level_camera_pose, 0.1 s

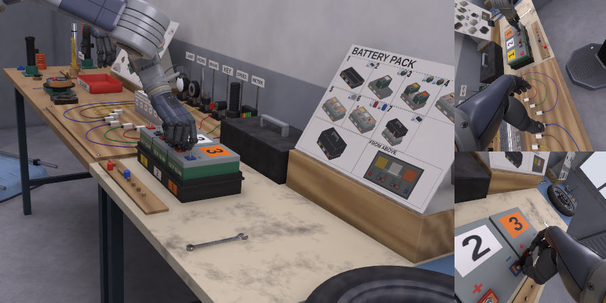R -93 431 1250, 0 100 0, 76 0 -65, 5, tips 17 32 106, 18 59 108, 7 45 63, -10 43 56, -22 41 51. L -394 283 1647, -19 97 18, -69 -26 67, 85, tips 15 3 124, 21 -97 125, 4 -97 125, -12 -98 122, -27 -94 107. Base. Camera 534, 2 32 95, 100 -6 0
R477608563500600500576500435005t500500500i500500500m500500500r500500500l500500500 L402571662481597518431474567085t500500500i500500500m500500500r500500500l500500500 B500500500

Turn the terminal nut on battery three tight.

R477608562500600500576500435008t500499501i499505500m500499506r500498506l500498505 Lt500500499l499497499
